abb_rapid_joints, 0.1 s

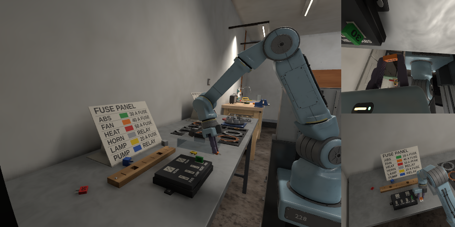R joints 55 24 -29 118 5 76 141, 184 -347 72, 17 36 -92, -97 -9 -21, 28. Torso joints 457. Base. Camera 842 -182 323, -85 -49 -16, -50 86 2
MoveAbsJ [55.0,24.1,-28.5,117.7,4.8,75.6,141.4], vmax, fine, tool0;
g_MoveTo 27.5;
Set_torso [457.1];
Set_base [0.0,0.0,0.0];

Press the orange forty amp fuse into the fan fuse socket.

MoveAbsJ [54.7,20.0,-25.1,119.2,12.1,67.3,132.7], vmax, fine, tool0;
g_MoveTo 0.7;
Set_base [-0.1,0.0,0.0];
